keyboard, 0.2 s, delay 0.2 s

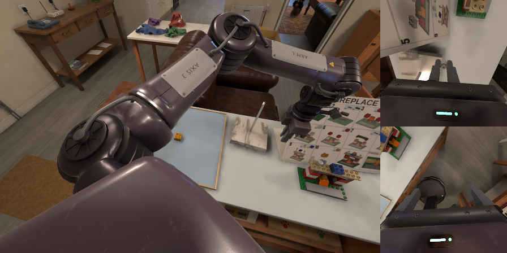R 516 280 -78, 4 100 0, 51 -2 -86, 110. L 363 492 350, 1 100 -1, -27 0 -96, 14. Base. Head 54 50. Camera 635, 0 77 63, 100 0 0

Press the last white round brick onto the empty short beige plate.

R> d2 f1 s1 L> d2 s1 x14 B 24 -48 0.0
